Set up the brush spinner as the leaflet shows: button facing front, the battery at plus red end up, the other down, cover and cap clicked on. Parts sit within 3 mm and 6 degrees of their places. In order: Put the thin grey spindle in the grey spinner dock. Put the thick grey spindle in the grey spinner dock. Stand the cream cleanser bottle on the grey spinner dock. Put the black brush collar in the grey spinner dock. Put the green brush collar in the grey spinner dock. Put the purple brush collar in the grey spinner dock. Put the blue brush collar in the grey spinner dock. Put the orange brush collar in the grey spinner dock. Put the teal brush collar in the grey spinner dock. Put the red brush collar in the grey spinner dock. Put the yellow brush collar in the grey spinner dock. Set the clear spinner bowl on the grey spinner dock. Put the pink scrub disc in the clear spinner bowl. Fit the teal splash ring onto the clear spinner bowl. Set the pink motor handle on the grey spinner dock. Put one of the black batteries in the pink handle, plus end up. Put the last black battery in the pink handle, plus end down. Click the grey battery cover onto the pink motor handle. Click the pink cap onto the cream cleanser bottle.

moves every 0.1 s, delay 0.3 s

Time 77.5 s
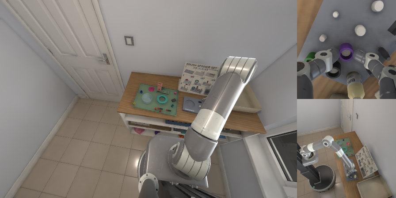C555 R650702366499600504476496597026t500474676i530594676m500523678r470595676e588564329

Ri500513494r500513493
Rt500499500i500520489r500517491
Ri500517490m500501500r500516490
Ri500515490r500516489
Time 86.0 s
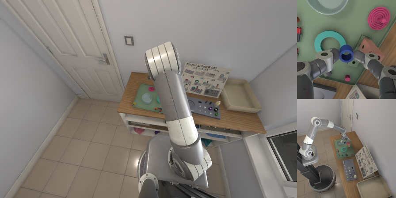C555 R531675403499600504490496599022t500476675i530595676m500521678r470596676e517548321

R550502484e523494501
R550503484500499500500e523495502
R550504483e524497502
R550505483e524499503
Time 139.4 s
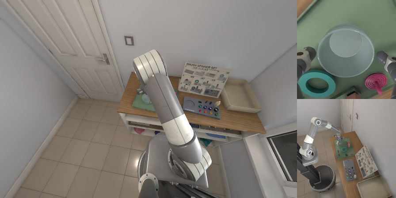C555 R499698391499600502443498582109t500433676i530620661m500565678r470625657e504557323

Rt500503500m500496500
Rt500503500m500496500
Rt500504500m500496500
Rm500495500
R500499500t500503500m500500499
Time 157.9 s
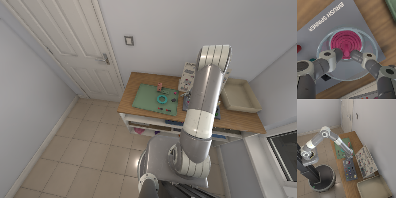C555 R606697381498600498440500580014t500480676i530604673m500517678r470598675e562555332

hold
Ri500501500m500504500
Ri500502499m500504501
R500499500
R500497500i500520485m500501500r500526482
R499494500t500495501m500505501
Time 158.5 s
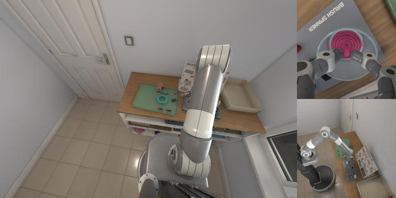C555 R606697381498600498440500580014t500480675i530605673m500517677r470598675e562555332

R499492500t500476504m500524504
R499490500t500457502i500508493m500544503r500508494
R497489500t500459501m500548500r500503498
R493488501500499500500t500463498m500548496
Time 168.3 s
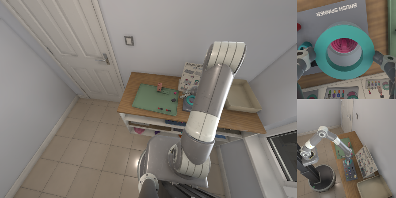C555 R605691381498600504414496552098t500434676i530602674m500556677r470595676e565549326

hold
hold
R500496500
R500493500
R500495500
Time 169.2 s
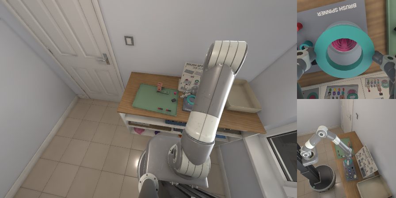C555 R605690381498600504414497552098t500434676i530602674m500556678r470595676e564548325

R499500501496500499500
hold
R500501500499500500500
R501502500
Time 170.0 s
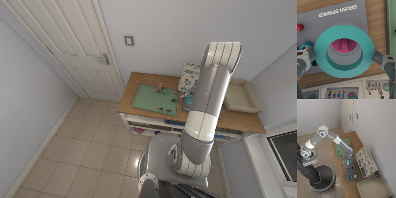C555 R604690381499600499414499552098t500434676i530602674m500556678r470595676e563550328

R500500500
hold
hold
hold
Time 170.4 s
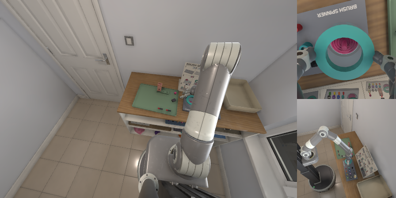C555 R605691381499600499414499552098t500434676i530602674m500556677r470595676e564551328

hold
hold
R500497500
R500494500
R500495500
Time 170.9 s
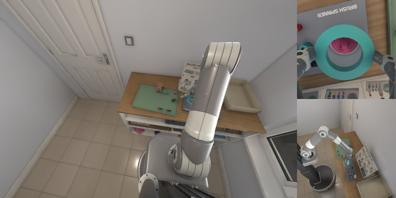C555 R604691381499600499414499552098t500434676i530602674m500556677r470595676e563551328

hold
hold
hold
hold
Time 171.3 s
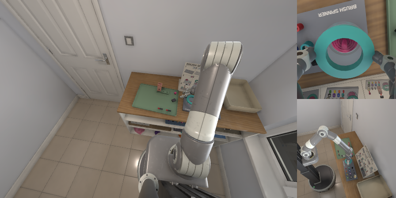C555 R604689381499600499414499552098t500434676i530602674m500556678r470595676e563550327

R501500500499500501500
R501501500
hold
R500502500
R500503500
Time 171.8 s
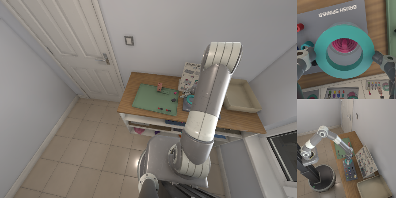C555 R605690381498600498414499552098t500434676i530602674m500556678r470595676e563550327

R500504500
R500504500
R500504500
R500504500
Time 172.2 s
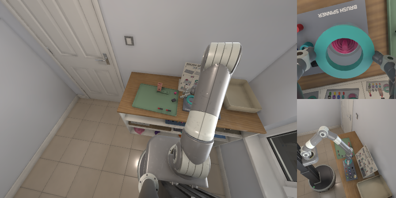C555 R605691381498600498414499552098t500434676i530602674m500556678r470595676e564551328

R500500500
hold
hold
hold
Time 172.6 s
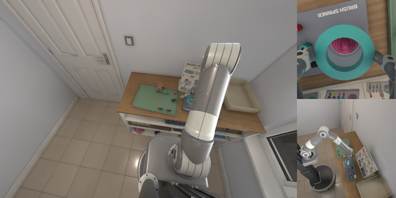C555 R605691381498600499414499552098t500434676i530602674m500556678r470595676e564551328

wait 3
R499500499
R499499499
R499499499
hold
R500501499
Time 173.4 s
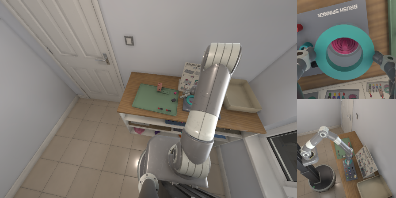C555 R605691381498600498414499552098t500434676i530602674m500556678r470595676e564551328

R500502499
R500502500
R500502501
R500503501
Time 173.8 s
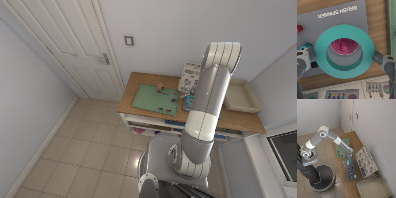C555 R604692381498600498414499552098t500434676i530602674m500556678r470595676e564551328

hold
R500501500
hold
hold
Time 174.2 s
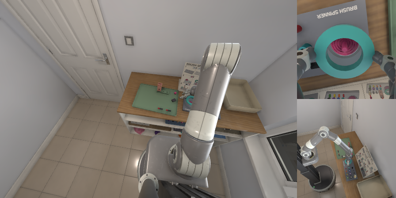C555 R604693381498600498414499552098t500434676i530602674m500556678r470595676e564552329

R501501500
Rt500511501i500505497m500484500
Rt500504500i500502499m500495500
Rt500499500i500501500m500501500
Rt500498500m500502500
Rt500496501m500503500
Rt500495501i500499501m500503500
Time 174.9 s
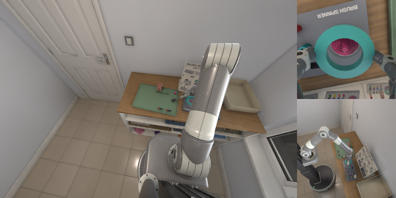C555 R605693381498600498414499552100t500434676i530603673m500557678r470595676e564552329

Rt500488501i500511493m500515500r500514493
Ri500512492r500520489
Rt500493499i500517488r500522486
Rt500499499m500504500r500515489
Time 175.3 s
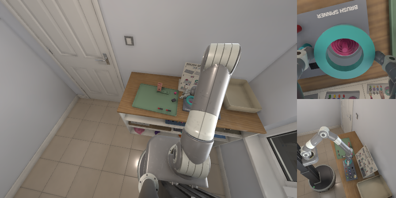C555 R605693381498600498414499552111t500428676i530604673m500563678r470597675e564552329

Rt500503499i500506495r500511491
Rt500503500i500505496r500507494
Ri500505496
Rr500502498
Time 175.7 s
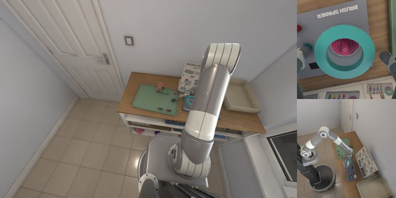C555 R605693381498600498414499552129t500422676i530618663m500574678r470620661e565552329

Ri500505495
Ri500503497
R500496500
R500492500r500501500
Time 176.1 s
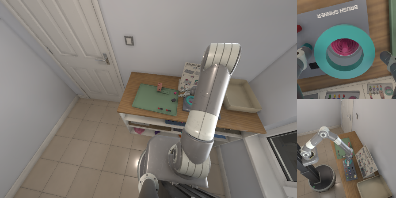C555 R605693381498600498414499552127t500424676i530622659m500574678r470624657e564552329

R500488499
R499485500t500504500m500495500
R495484503499502500500t500512500m500487500
R491485505499505500500
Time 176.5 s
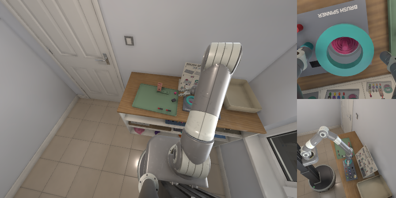C555 R605690381498600498414499552126t500424676i530624657m500574678r470625656e564550327

R486486509500508500500t500509500m500487500
R481487511500510500500t500506500m500487500
R477489513500511500500t500504500m500487500
R475490515500512500500t500506500m500488500
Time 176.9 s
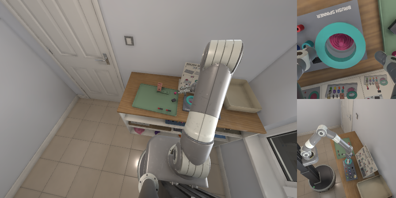C555 R601683383498600498418499558104t500434676i530624657m500561678r470625657e560547325

R474491516501513500500t500508500m500488500
R473491515501513500500t500510500m500488500
R473492515500513500500t500510500m500488500e479501503
R473494515500513500500t500509500m500488500e479503504
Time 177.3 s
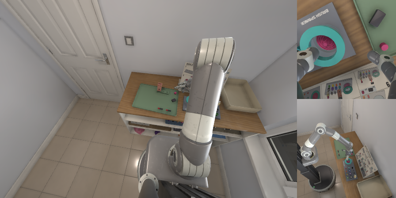C555 R590678390498600499431499572084t500439676i530624657m500546678r470625657e552546325

R474495516500512500500t500511500m500495500e482503503
R474495515501512500500t500511500m500495500e483503502
R474495515501513500500t500512500m500496500
R473496515500513500500t500512500
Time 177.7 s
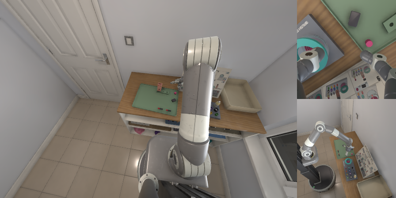C555 R578675396498600500447499585060t500450676i530624657m500533678r470625657e543547326

R473497515500513500500t500508500m500499500
R473497516501513500500t500503499i500499501m500494499r500499501
R473497515501513500500t500503499i500501500m500499500r500499500
R474498515501513500500t500503499i500500501m500497499
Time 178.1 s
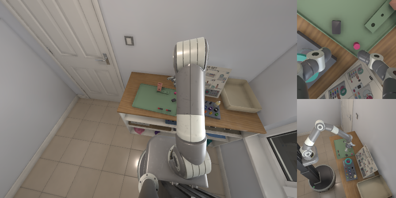C555 R566673403498600501465499594044t500462676i530624657m500530678r470625657e536549327

R474499515500513500500t500508499i500495504m500492498r500497502
R473499515500512500500t500500501i500499500m500501500r500502499
R473500515501512500500t500504499i500499501m500495499r500499501
R473501515501513500500t500500501i500504497m500506502r500502499e479512504
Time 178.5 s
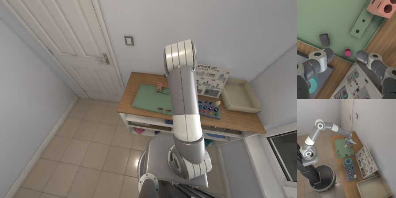C555 R552672411499600502488498599034t500467675i530622659m500524677r470623658e528552329

R474502515501513500500
R475503515501512500500
R479504513500510499500
R481505511500509500500m500501500
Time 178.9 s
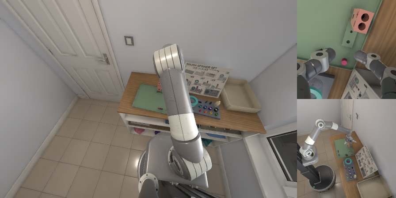C555 R541673418500600503508497600037t500468676i530625657m500528678r470625657e519557331

R485507509501508500500
R488508506501506500500
R492508504
R497507502500501500500
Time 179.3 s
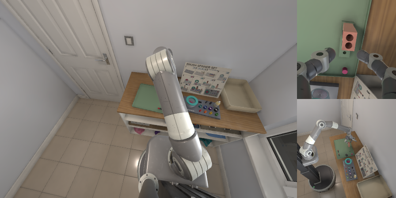C555 R533675422501600503521497598038t500468676i530625657m500529678r470625657e514563333

hold
hold
R500500500
hold
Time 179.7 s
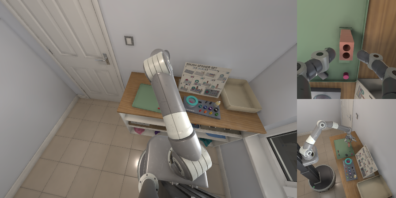C555 R531678423501600503524497597039t500468676i530625657m500530678r470625657e513565334

hold
R501502500
R501506500
R501509500501500500500
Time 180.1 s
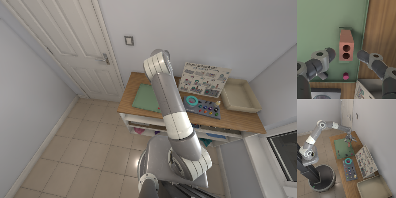C555 R531678423501600503524497597039t500468676i530625657m500530678r470625657e513565334

R501511500
R500511500
R500509500t500505500m500495500
R500506500t500506500
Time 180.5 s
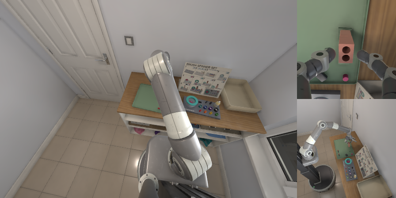C555 R531682423501600504524496597039t500468676i530625657m500530678r470625657e513567335

R500504499m500495500
R500503499t500506500m500494500
Rt500506500m500495500
Rt500506500m500494500
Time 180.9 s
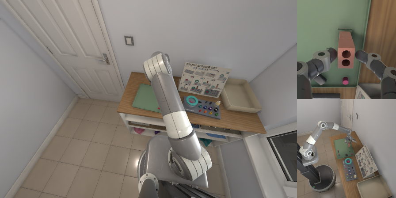C555 R531685423501600504524496597030t500472676i530625657m500525678r470625657e513568336

R500500500t500503499i500499501m500495498
Rt500508496i500496503m500485494r500496503
Rt500513494i500492507m500477490r500492506
R500499500t500515494i500492507m500476490r500493506
R500493500t500515495i500492506r500492506
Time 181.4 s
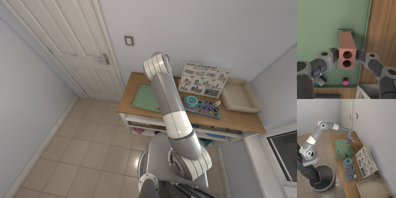C555 R531685423501600504524496597024t500476677i530625657m500523679r470625657e513568336

R501487500t500515495i500492506r500492506
R503480499i500492505r500492506
R508473497i500492505r500492505
R518470493i500492505r500492505
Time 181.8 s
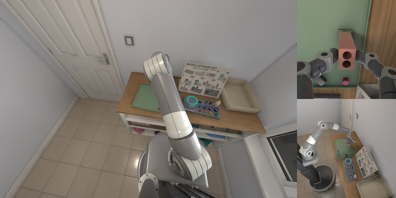C555 R532683423501600504524496597022t500476675i530614666m500522678r470614665e513567335

R530471489500501500500i500492505r500492505e510480489
R538474485i500492504r500492505e513480489
R541478483
R545481483
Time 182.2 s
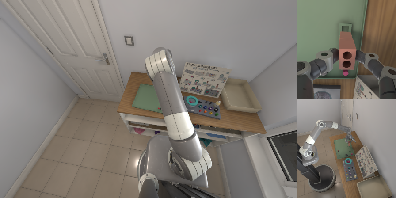C555 R537672421501600504524496597022t500476675i530606671m500522678r470606671e516559331

R546484483500501500500i500496502
R547486482
R547488481
R547490481e518492496
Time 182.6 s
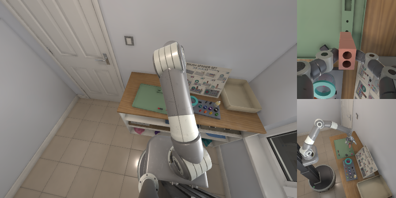C555 R556663414501600505525495597022t500476675i530599674m500522678r470600675e525550327

R547492482499501499500
R547494482
R548496481500501500500
R549498481
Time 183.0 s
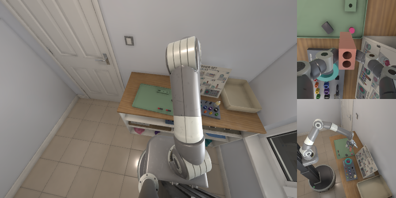C555 R577658406501600505525495597022t500476675i530596676m500522678r470599675e534546324

R548501482
R547505482500501499500
R546508482e521505505
R546513481e522509508
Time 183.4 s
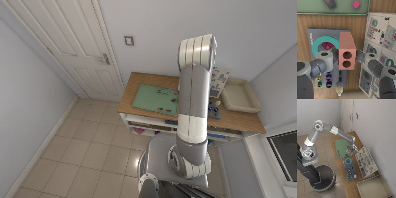C555 R599657397501600505527495596022t500476675i530596676m500522678r470599675e545545324

R544518483
R537525486
R530530488500501499500
R519531492
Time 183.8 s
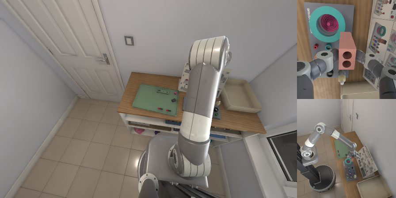C555 R620662389501600505527495596022t500476675i530596676m500522678r470599675e555548327

R510528496
R503521498
R500513499
R500506500
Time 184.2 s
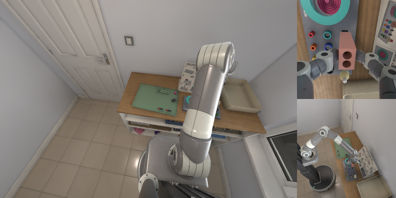C555 R631675385501600504528496596022t500476675i530596676m500522678r470599675e563555332

hold
hold
hold
hold
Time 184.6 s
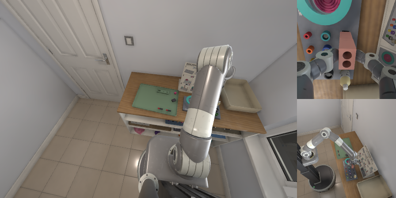C555 R632680385502600504528495596022t500476675i530596676m500522678r470599675e564557333

R499500500
R500501500501500501500
R500502501
R500503501
R499503500
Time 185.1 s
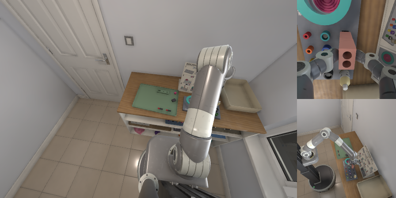C555 R632680385501600505528495596022t500476675i530596676m500522678r470599675e564556333

R500503500
R500503499
R500504500
R500504500
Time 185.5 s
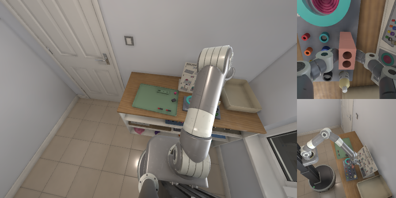C555 R632682385501600505528495596022t500476675i530596676m500522678r470599675e565557333

R500504500
R500504500
R500504500
R500504500
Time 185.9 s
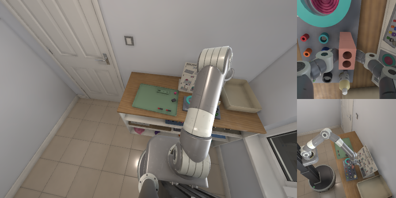C555 R632683385501600505528495596022t500476675i530596676m500522678r470599675e565558334

R500504500
R500504500
hold
hold
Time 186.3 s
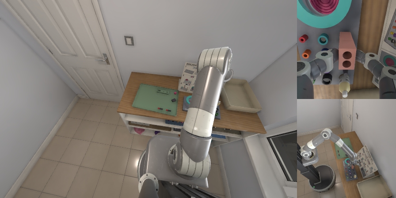C555 R632686385501600505528495596022t500476675i530596676m500522678r470599675e566559334

R500501499t500511496i500499500m500482493
Rt500504499m500494498
Rt500499500i500501500m500501500
Rt500498500i500501500m500502500
Rt500496500m500502500
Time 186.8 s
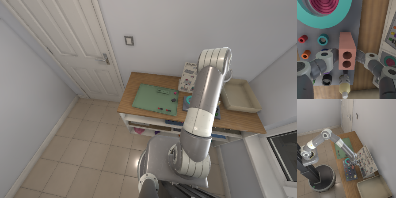C555 R632686385501600505528494596023t500476675i530595676m500523678r470599675e566559335

Rt500495500m500503500
Rm500503500
hold
Ri500510494r500509494
Ri500517490m500501500r500515491
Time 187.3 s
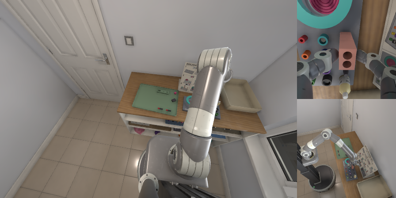C555 R632686385501600505528495596030t500472676i530596676m500526678r470599675e566559335

R500499500t500499500i500522486r500520487
R500496500i500518488r500515489
R500493500i500513490
R500491500r500505496e495498500
